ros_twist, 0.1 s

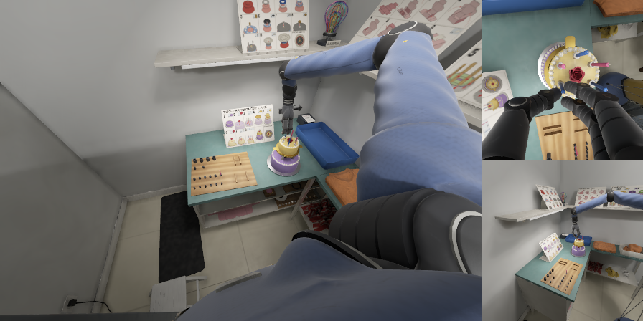R 739 -702 282, -14 -2 -99, -89 44 12, 1, tips 0 -13 177, 15 12 179, -15 8 177. Base. Camera 128 -49 910, 60 -32 -73, -48 -88 0

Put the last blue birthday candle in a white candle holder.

twist: {linear: {x: -0.001, y: -0.002, z: 0.052}, angular: {x: 0.00, y: 0.00, z: 0.00}}
gripper: {position: 0.016}
thumb: {thumb_x: 0.000, thumb_y: -0.030, thumb_z: 0.001}
index: {index_x: 0.000, index_y: 0.035, index_z: -0.006}
middle: {middle_x: 0.000, middle_y: 0.042, middle_z: 0.005}
cmd_vel: {linear: {x: 0.000, y: 0.000}, angular: {z: 0.00}}
